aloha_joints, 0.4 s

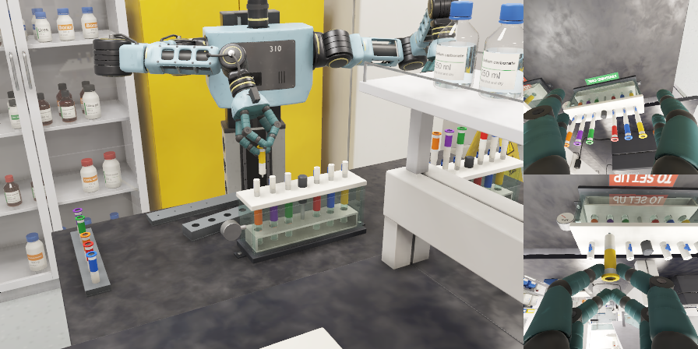R joints 102 44 -96 119 63 -67 -24, 531 -78 240, 61 19 -77, -28 96 2, 10, tips 19 -13 130, 19 13 130, -19 6 129, -19 -5 129. L joints 128 107 -95 121 93 -108 -75, 341 461 293, 26 0 -97, 0 100 0, 112, tips 19 66 131, 19 -66 131, -19 -66 131, -19 66 131. Torso joints 687. Base. Camera 1608 -273 615, -91 16 -38, 18 98 -3
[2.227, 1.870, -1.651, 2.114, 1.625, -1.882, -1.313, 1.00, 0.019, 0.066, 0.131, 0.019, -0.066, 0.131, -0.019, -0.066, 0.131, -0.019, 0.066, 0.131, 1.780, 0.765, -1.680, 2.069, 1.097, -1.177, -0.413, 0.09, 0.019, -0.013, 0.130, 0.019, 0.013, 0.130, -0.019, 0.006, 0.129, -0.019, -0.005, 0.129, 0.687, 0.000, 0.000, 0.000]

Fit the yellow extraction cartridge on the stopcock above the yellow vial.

[2.226, 1.874, -1.653, 2.116, 1.624, -1.879, -1.315, 1.00, 0.019, 0.066, 0.131, 0.019, -0.066, 0.131, -0.019, -0.066, 0.131, -0.019, 0.066, 0.131, 1.814, 0.249, -1.626, 1.739, 1.118, -1.333, -0.202, 0.00, 0.019, -0.003, 0.126, 0.019, -0.005, 0.122, -0.019, -0.006, 0.122, -0.019, 0.008, 0.122, 0.688, 0.000, 0.000, 0.000]
